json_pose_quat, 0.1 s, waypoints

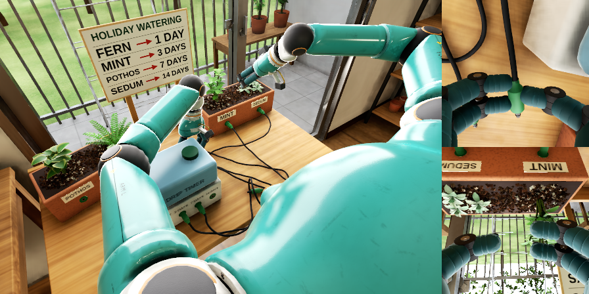R 567 -247 216, 67 6 -74, -8 100 0, 26, tips 0 -22 129, 12 21 131, -12 21 130. L 538 2 41, -3 14 -99, -23 96 14, 6, tips 0 13 129, 12 -11 131, -12 -11 130. Base. Camera 6 221 616, 61 -38 -70, -55 -83 -2
{"right": {"position": [0.567, -0.247, 0.216], "rotation": [0.359, -0.039, 0.932, 0.017], "gripper": 0.026, "thumb": [0.000, -0.022, 0.129], "index": [0.012, 0.021, 0.131], "middle": [-0.012, 0.021, 0.130]}, "left": {"position": [0.538, 0.002, 0.041], "rotation": [0.007, 0.118, -0.990, -0.070], "gripper": 0.006, "thumb": [0.000, 0.013, 0.129], "index": [0.012, -0.011, 0.131], "middle": [-0.012, -0.011, 0.130]}, "base": [0.000, 0.000, 0.000]}

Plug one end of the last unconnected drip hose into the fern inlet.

{"right": {"position": [0.566, -0.247, 0.216], "rotation": [0.359, -0.045, 0.932, 0.018], "gripper": 0.027, "thumb": [0.000, -0.023, 0.129], "index": [0.012, 0.022, 0.131]}, "left": {"position": [0.545, 0.020, 0.082], "rotation": [0.048, 0.145, -0.986, -0.066], "gripper": 0.000, "thumb": [0.000, -0.003, 0.118], "index": [0.012, 0.002, 0.123], "middle": [-0.012, 0.003, 0.123]}}
